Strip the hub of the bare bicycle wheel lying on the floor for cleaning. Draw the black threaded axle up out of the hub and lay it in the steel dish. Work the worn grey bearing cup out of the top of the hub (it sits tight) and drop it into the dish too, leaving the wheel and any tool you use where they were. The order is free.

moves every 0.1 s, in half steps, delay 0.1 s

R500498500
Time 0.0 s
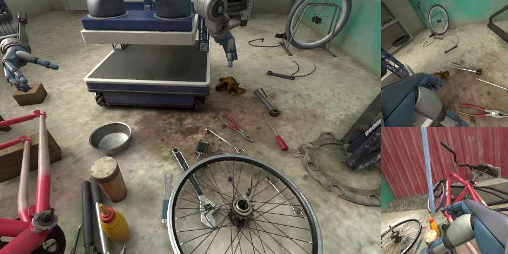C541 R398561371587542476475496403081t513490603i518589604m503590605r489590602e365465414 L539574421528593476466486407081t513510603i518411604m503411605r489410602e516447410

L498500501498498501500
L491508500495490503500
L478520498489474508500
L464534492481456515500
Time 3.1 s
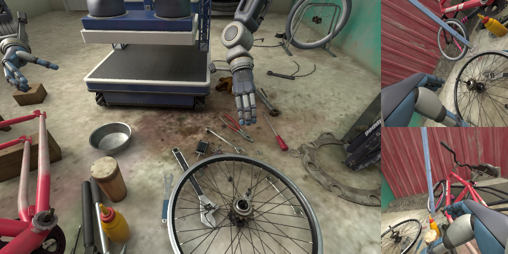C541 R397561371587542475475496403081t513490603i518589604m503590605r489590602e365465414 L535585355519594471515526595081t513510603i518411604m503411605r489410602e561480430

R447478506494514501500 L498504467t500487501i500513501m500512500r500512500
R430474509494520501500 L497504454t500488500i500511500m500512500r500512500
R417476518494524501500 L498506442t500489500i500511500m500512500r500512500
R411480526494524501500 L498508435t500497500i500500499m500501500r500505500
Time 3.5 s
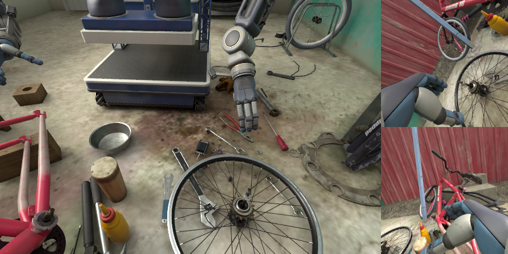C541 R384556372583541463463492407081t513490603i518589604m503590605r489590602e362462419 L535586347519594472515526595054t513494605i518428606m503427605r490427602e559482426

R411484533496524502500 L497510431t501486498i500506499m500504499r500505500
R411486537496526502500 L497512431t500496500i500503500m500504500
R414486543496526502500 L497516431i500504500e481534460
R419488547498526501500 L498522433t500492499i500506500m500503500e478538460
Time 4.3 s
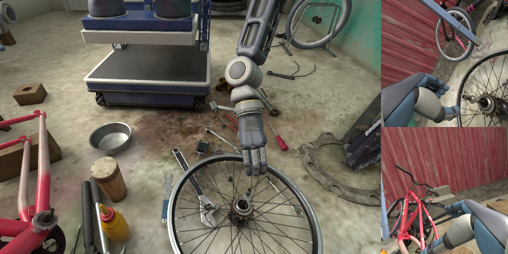C541 R347551390562541434432487428081t513490603i518589604m503590605r489590602e350459437 L533595318519594472515526595038t513485604i518435605m503434605r490434602e549495407

R457494537498516501500 L500518475
R471496525498512501500 L500512484
R487496514
hold
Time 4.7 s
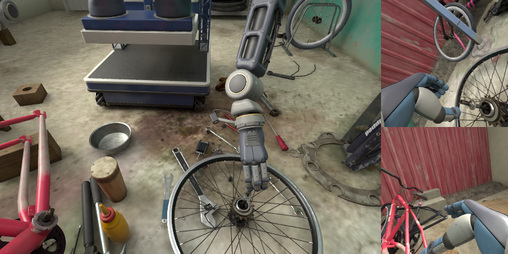C541 R338550397554541427425486436081t513490603i518589604m503590605r489590602e347459443 L533600313519594472515526595040t513487604i518434605m503434605r490434602e546501403

R500498500 L500496500
hold
L500498500
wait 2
R503498501 L502498499
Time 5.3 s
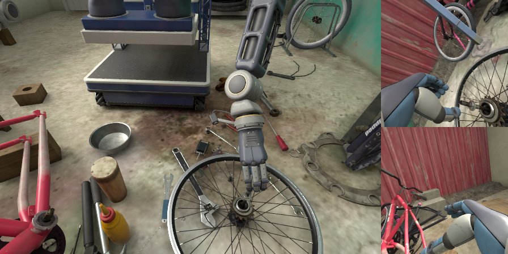C541 R338550397555541427425486436081t513490603i518589604m503590605r489590602e347458444 L533600313519594471515526595040t513487604i518434605m503434605r490434602e546501403

hold
hold
hold
L500510500
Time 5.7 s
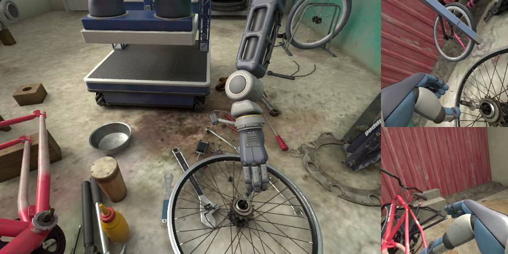C541 R339550397555541427425486436081t513490603i518589604m503590605r489590602e347458444 L533600313519594471515526595040t513487604i518434605m503434605r490434602e546502403

L502526499
L503540496
L503548494
L503548496
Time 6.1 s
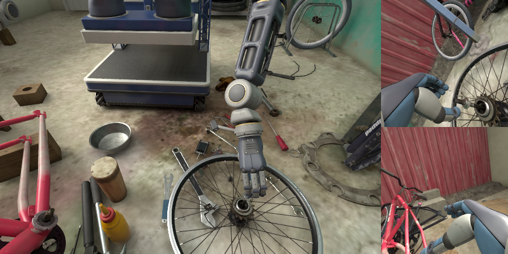C541 R339550397555541427425486436081t513490603i518589604m503590605r489590602e347458444 L534606312519594471515526595040t513487604i518434605m503434605r490434602e546507402

L504542498
L501532497
L501524497
L502512499
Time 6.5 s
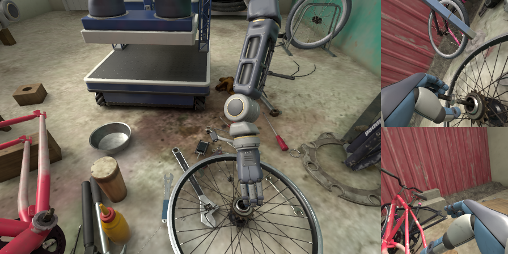C541 R339550397555541427425486436081t513490603i518589604m503590605r489590602e347458444 L534615311519594472515526595040t513487604i518434605m503434605r490434602e545516402

hold
hold
Lt500495500i500505500m500505500r500505500
hold
Li500505500m500505500r500505500
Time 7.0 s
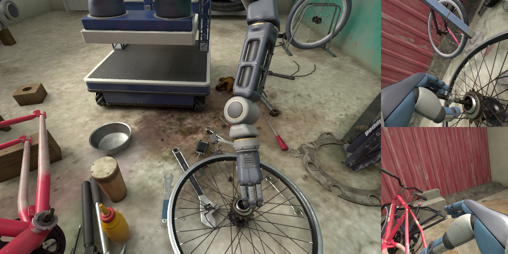C541 R339550397555541427425486436081t513490603i518589604m503590605r489590602e347458444 L534616311519594471515526595035t513485604i518437605m503437605r490436602e544518402

Lt500496500i500505500m500505500r500505500
Lt500496500i500504500m500505500r500505500
Li500505500m500505500r500505500
Lt500496500i500505500m500505500r500505500
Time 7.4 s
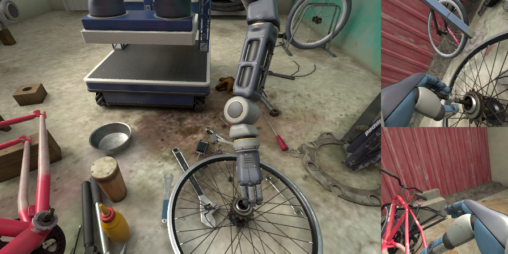C541 R339550397555541427425486436081t513490603i518589604m503590605r489590602e347458444 L534616311519594471515526595024t513480604i518442605m503443605r490442602e544518402

Lt500496500i500505500m500505500r500505500
Lt500496500i500505500m500505500r500505500
Lt499496500i500505500m500505500r500506500
Lt499501500i500499500m500505500r500506500
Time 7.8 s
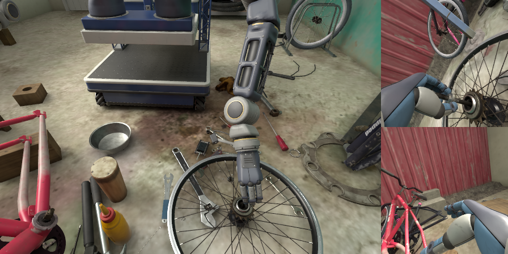C541 R339550397555541427425486436081t513490603i518589604m503590605r489590602e347458444 L534616311519594471515526595016t513477605i518447606m504449605r490449602e544518402

Li500499500m500505500r500506500
Lt500495499i500504499m500500499
Lt501489498i500507499m500500499
hold
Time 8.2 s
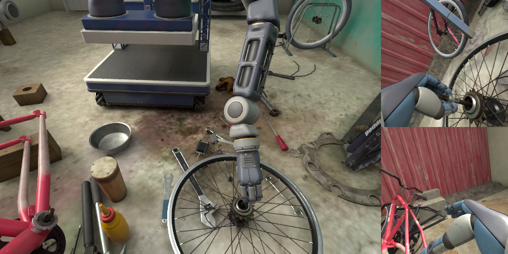C541 R339550397555541427425486436081t513490603i518589604m503590605r489590602e347458444 L534616311519594471515526595015t512477605i518448606m503451605r490455602e544518402

Lt501490497i500506498m500502499
Li499507498m500503499
hold
Lt501491498i499507498
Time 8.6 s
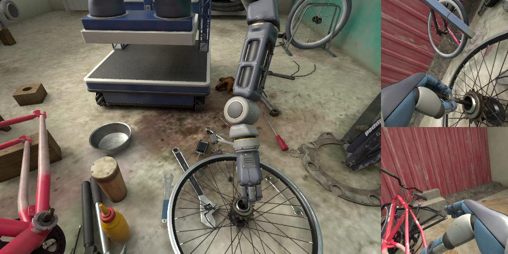C541 R339550397555541427425486436081t513490603i518589604m503590605r489590602e347458444 L534616311519594471515526595013t513475604i518448606m503451605r490455602e544518402

hold
hold
L500480500t501490497i500508497
L500462500t501489497
L500444500e509454504
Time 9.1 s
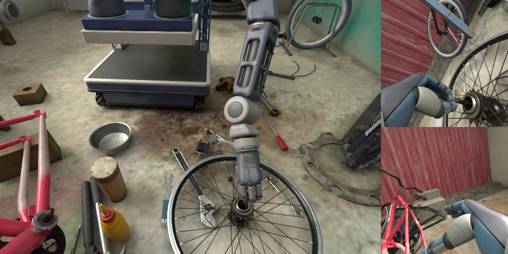C541 R339550397555541427425486436081t513490603i518589604m503590605r489590602e347458444 L534615311519594471515526595013t513475605i518448606m503452605r490455602e545517402

Re500502500 L500434500t501488497e508444507
L500428500t502487496i499509497e504438503
L500428500m500503499e500434504
L501430502e497438504
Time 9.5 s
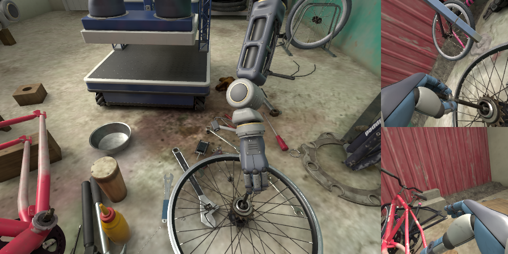C541 R339550397555541427425486436081t513490603i518589604m503590605r489590602e347458444 L534602311519594471515526595012t512475604i518448606m503452605r490455602e546505403

L499432503e494436506
L492432507501502502500e492436507
L480436513500504504500
L458452528502506508500
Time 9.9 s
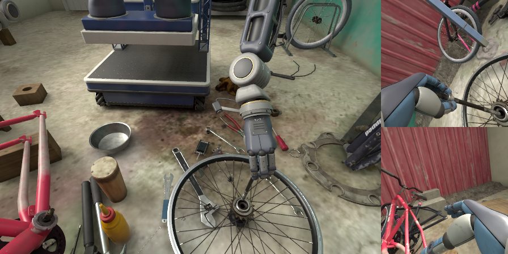C541 R339550397555541427425486436081t513490603i518589604m503590605r489590602e347458444 L534588312519594471515526595012t512474604i518448606m503452605r490455602e545491404

L435468544502510512500
L422476554504514516500
L419478556504516516500
L418480554502516517500
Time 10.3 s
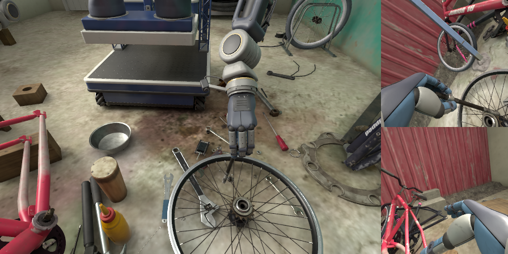C541 R339550397555541427425486436081t513490603i518589604m503590605r489590602e347458444 L521580320509596472520526595012t512474604i518448606m503452605r490455602e546482409

L419482556502514517500e520496523
L417484557503514514500
L417486557503514514500
L417490557504514516500
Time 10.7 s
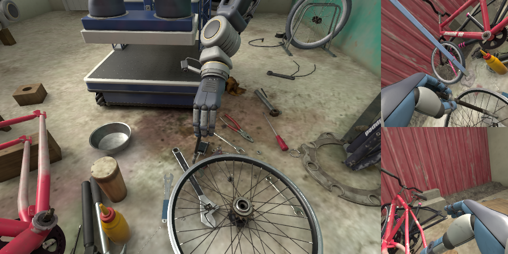C541 R339550397555541427425486436081t513490603i518589604m503590605r489590602e347458444 L502576333495597474527526593012t512474604i518448606m503452605r490455602e549480413

L417496557502514517500
L417502557502516517500
L417506557504516516500e512538498
L417510557504514516500e511546494
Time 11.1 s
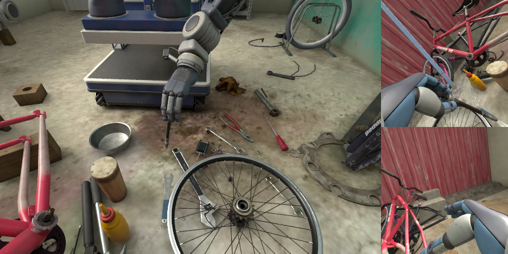C541 R339550397555541427425486436081t513490603i518589604m503590605r489590602e347458444 L484576345481596478534528590012t512474604i518448606m503452605r490455602e551483414

L419514556504514516500e505548488
L418520554504514516500
L420524553501514515500
L421528555501514515500
